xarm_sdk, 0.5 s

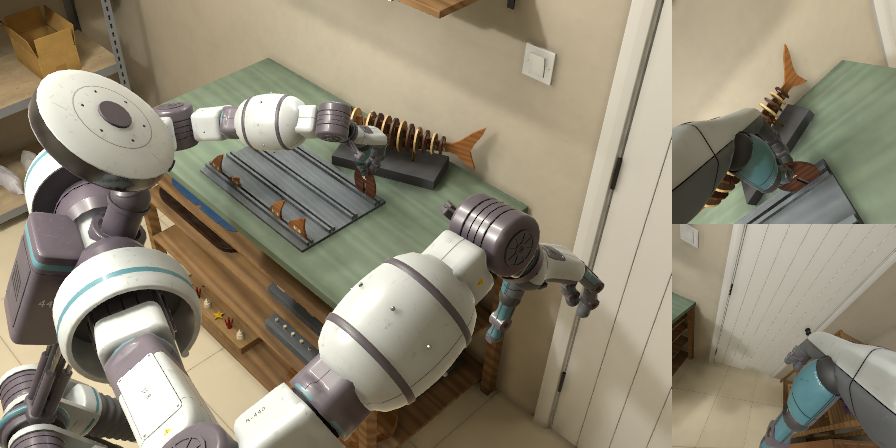R 616 -560 516, 0 0 -100, 100 0 0, 119, tips 21 -14 152, 30 130 154, 6 130 155. L 789 359 115, 1 20 -98, -96 -27 -6, 1, tips 22 -47 153, 30 -68 155, 6 -69 154. Base. Camera 57 -1144 1360, 29 70 -65, 91 -41 -3
right.set_servo_cartesian([616.0, -559.7, 516.1, -180.0, 0.0, 90.0])
right.set_gripper_position(850)
right.move_thumb(21.3, -13.6, 151.9)
right.move_index(30.0, 129.6, 153.6)
right.move_middle(5.7, 130.3, 154.5)
left.set_servo_cartesian([789.0, 358.6, 114.8, -176.3, 10.7, -73.4])
left.set_gripper_position(6)
left.move_thumb(21.5, -47.1, 152.9)
left.move_index(30.4, -67.9, 154.7)
left.move_middle(5.6, -68.6, 154.2)
base.move(0.0, 0.0, 0.0)

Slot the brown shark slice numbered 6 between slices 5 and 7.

right.set_servo_cartesian([615.9, -559.8, 516.2, -180.0, 0.0, 90.0])
left.set_servo_cartesian([786.1, 357.3, 146.0, -176.3, 10.7, -74.4])
left.set_gripper_position(2)
left.move_thumb(23.3, -63.1, 147.1)
left.move_index(29.5, -56.4, 150.7)
left.move_middle(5.8, -62.7, 151.5)
base.move(-0.1, -0.1, 0.0)
